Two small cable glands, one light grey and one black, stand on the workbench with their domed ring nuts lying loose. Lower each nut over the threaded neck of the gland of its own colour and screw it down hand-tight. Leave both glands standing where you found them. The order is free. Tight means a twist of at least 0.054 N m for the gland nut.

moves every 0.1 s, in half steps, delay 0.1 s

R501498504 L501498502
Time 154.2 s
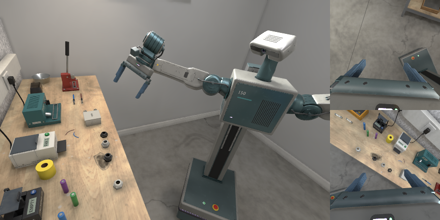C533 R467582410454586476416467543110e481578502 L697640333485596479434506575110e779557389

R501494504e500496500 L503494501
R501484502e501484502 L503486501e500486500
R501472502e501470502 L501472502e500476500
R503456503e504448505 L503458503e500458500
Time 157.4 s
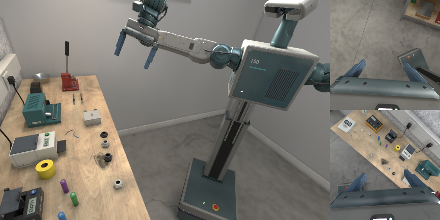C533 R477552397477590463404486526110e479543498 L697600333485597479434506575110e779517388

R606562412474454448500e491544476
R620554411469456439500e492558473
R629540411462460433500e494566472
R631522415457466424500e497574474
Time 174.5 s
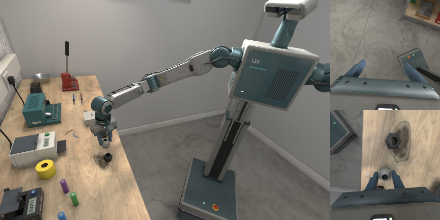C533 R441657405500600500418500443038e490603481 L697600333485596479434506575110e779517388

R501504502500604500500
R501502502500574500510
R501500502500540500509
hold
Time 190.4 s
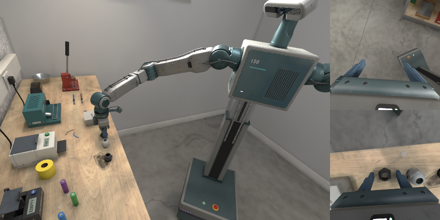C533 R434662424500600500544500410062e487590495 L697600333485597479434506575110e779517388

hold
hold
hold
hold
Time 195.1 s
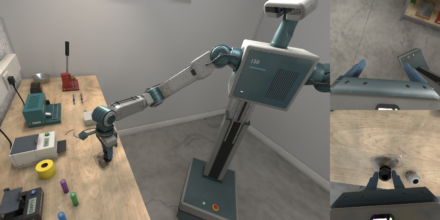C533 R450655384500600500434500575038e497614460 L697600333485597479434506575110e779517388

R501506502
R501516502500506500500
R503516501500546500500
R503508501498590501500
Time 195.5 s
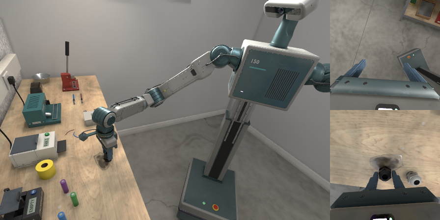C533 R450657384500600500436500577038e498615460 L697600333485596479434506575110e779517388

R503508501500620500500
R501508502499630498500
R501508502499632498500
R501508502500634500500
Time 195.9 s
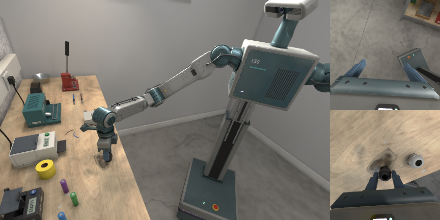C533 R450657384500600500514500599038e498615460 L697600333485596479434506575110e779517388

R501508502500634500500
R501508502500634500500
R501508502500634500500
R501508502500634500500
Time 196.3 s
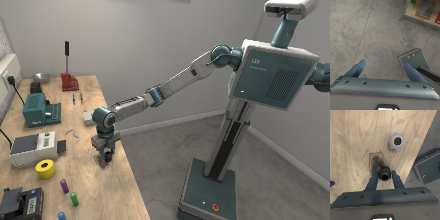C533 R450657384500600500576500565038e498615460 L697600333485596479434506575110e779517388

R501508502500634500500
R501508502500634500500
R501508502500634500500
R501508502500632500500
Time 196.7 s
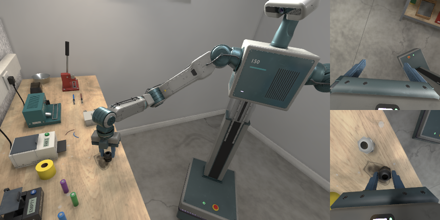C533 R450657384500600500599500487038e498615460 L697600333485596479434506575110e779517388

R501508502500632500500
R501508502500634500500
R501508502500634500500
R501508502500634500500
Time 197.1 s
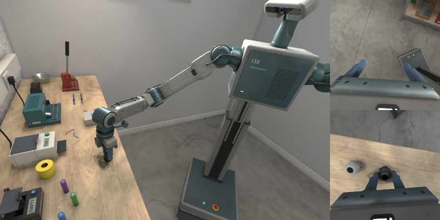C533 R450657384500600500557500418038e498615460 L697600333485596479434506575110e779517388

R501508502500634500500
R501508502500634500500
R501508502500634500500
R501508502500634500500
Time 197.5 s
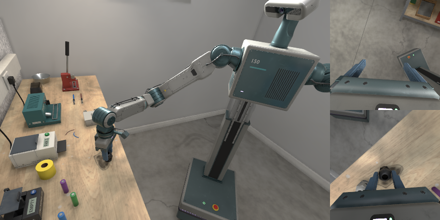C533 R450657384500600500477500403038e498615460 L697600333485596479434506575110e779517388

R501508502500634500500
R501508502500632500500
R501508502500632500500
R501506502500628500500
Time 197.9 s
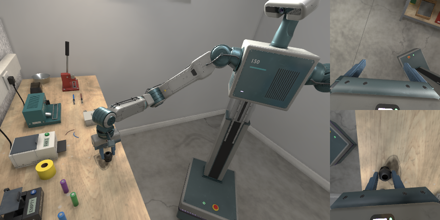C533 R450657384500600500413500451038e498615460 L697600333485596479434506575110e779517388

R501504502500604500500
R501502502500574500510
R501500502500540500509
hold
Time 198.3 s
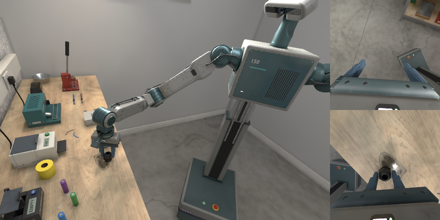C533 R450657384500600500400500509038e498615460 L697600333485596479434506575110e779517388

hold
hold
hold
R503498501500492500500
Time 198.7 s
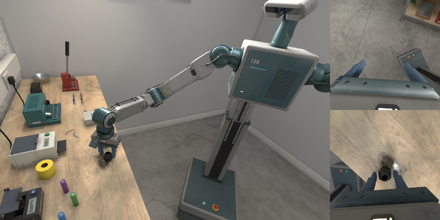C533 R450657384500600500401500513047e498615460 L697600333485597479434506575110e779517388

R503496501500456500500
R501496502500414500500
R501494502500386500500
R501496502500376500500
